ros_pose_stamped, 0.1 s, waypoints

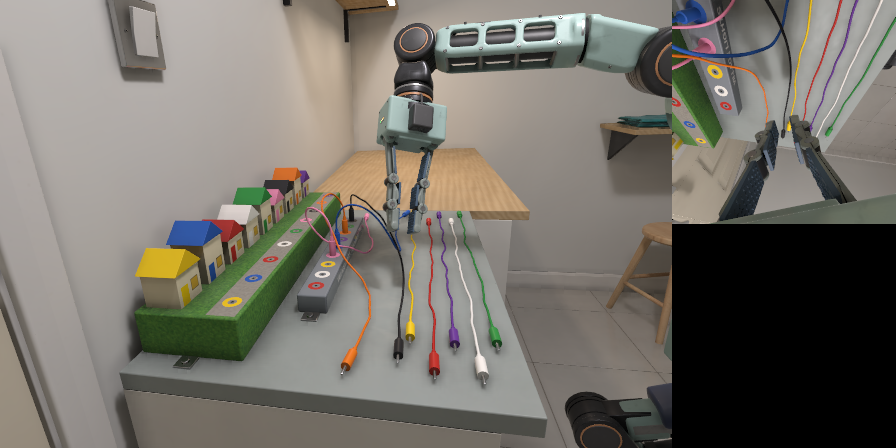R 586 77 118, 5 49 -87, -92 -32 -23, 21. Base. Camera 559 659 303, 21 -93 -31, -98 -21 -5
pose: {position: {x: 0.5862, y: 0.0765, z: 0.1181}, orientation: {x: -0.803, y: 0.539, z: 0.120, w: 0.225}}
gripper: {position: 0.0207}
base: {forward: 0.0000, left: 0.0000, turn_left: 0.000}

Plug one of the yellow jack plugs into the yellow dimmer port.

pose: {position: {x: 0.5814, y: 0.1128, z: 0.1024}, orientation: {x: -0.736, y: 0.597, z: 0.202, w: 0.249}}
base: {forward: -0.0001, left: -0.0005, turn_left: 0.000}
